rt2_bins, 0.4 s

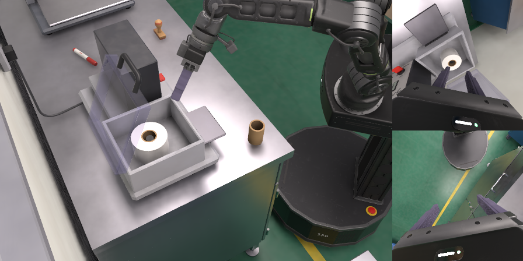R 434 -198 218, 0 0 -100, 0 100 0, 110. L 575 476 291, 31 42 -85, -13 91 40, 46. Camera 283 1223 1133, 19 -59 -79, -96 -28 -2

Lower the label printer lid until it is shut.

0 128 128 128 128 128 128 0 135 129 167 156 145 83 149
